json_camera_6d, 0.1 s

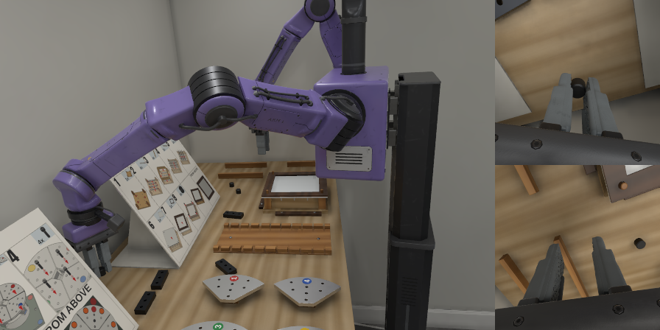R 59 -57 1368, 9 94 33, -34 34 -88, 34. L -325 229 826, 8 94 34, -64 31 -71, 17. Base. Camera 531, -8 -94 -33
{"right": {"position": [0.059, -0.057, 1.368], "rotation": [0.937, 0.035, -0.348, -0.339, 0.338, -0.878], "gripper": 0.034}, "left": {"position": [-0.325, 0.229, 0.826], "rotation": [0.765, 0.158, -0.624, -0.639, 0.308, -0.705], "gripper": 0.017}, "base": [0.000, 0.000, 0.000]}

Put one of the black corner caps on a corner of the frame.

{"right": {"position": [0.060, -0.057, 1.368], "rotation": [0.937, 0.036, -0.348, -0.339, 0.338, -0.878], "gripper": 0.034}, "left": {"position": [-0.271, 0.194, 0.820], "rotation": [0.759, 0.153, -0.633, -0.646, 0.305, -0.700], "gripper": 0.000}, "base": [0.000, 0.000, 0.000]}
